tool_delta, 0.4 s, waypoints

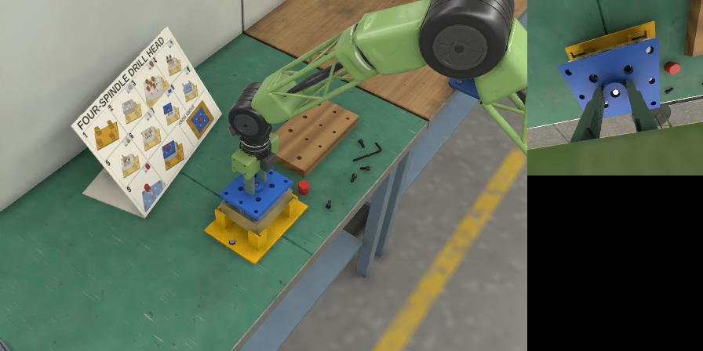R -15 1071 900, 0 100 0, 61 0 79, 35. Base. Camera 1202, 0 75 66, 100 0 0

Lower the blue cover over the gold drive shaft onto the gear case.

R500500507500500500488 B500500500
